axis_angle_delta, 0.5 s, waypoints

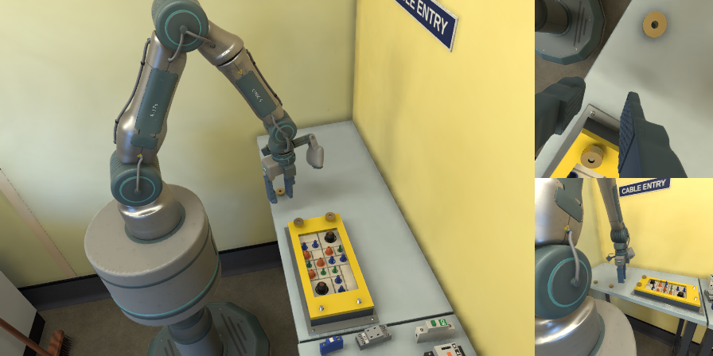R 419 -66 89, 0 -1 -100, 100 -3 0, 40. Base. Camera 40 -889 973, 27 69 -67, 89 -45 -11

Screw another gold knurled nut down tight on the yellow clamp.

position: 1.2 6.9 -0.3; rotation: 0.01 0.00 1.00 57.8; gripper: 4.0
base: 0.0 0.0 0.0
